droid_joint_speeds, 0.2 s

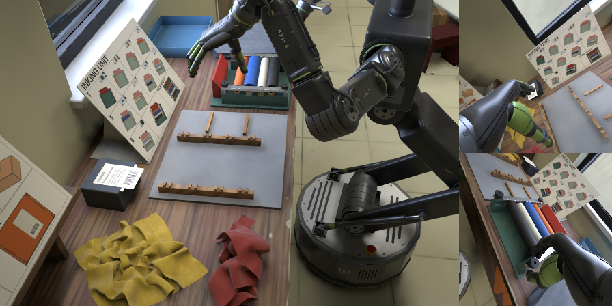R joints 116 55 -108 136 79 -52 41, 366 -103 93, 1 -1 -100, 69 72 0, 32, tips 15 23 124, 23 70 125, 6 70 125, -10 40 65, -22 39 59. L joints 126 75 -76 97 83 -107 31, 400 446 330, 1 0 -100, -97 -25 -1, 96, tips 15 12 123, 21 -106 124, 4 -106 125, -13 -107 122, -28 -104 102. Torso joints 285. Base. Camera 54 1219 829, 29 -68 -67, -93 -36 -5

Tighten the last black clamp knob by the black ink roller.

[-0.19, 0.11, 0.09, -0.46, 1.37, 0.32, -2.53, 0.66, 0.000, 0.000, 0.000, 0.000, 0.000, 0.000, 0.000, 0.000, 0.000, 0.000, 0.000, 0.000, 0.000, 0.000, 0.000, 0.00, 0.00, 0.00, 0.00, 0.00, 0.00, 0.00, 0.00, 0.000, 0.000, 0.000, 0.000, 0.000, 0.000, 0.000, 0.000, 0.000, 0.000, 0.000, 0.000, 0.000, 0.000, 0.000, -0.001, 0.000, 0.000, 0.00]
